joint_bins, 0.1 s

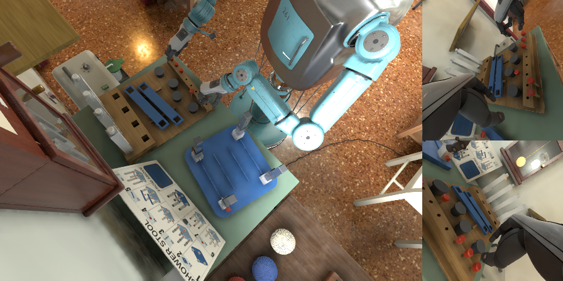R joints 33 44 -50 114 10 -58 33, 514 -195 873, 31 -14 -94, 88 42 23, 16, tips 15 25 124, 15 69 125, 6 44 74. L joints 47 27 -62 114 19 -83 32, 470 75 896, 11 18 -98, -86 52 0, 16, tips 15 -25 125, 15 -69 125, 6 -43 74. Torso joints 331. Base. Camera 691 453 1732, -19 -26 -95, -91 41 7

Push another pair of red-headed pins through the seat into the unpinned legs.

129 128 123 128 121 124 121 43 128 128 128 128 128 128 128 128 128 129 118 117 123 113 121 127 43 128 128 128 128 128 128 128 128 128 128 128 128 128
